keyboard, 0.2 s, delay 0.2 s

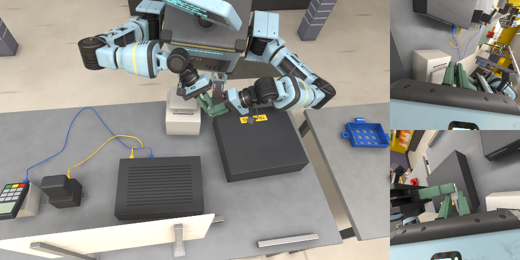R 90 764 564, 56 73 -39, -81 58 -6, 16. L 101 762 541, -81 58 -6, -58 -81 -4, 8. Base. Camera 1012, 4 85 52, 100 -5 0

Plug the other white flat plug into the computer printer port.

R> x16 L> z20
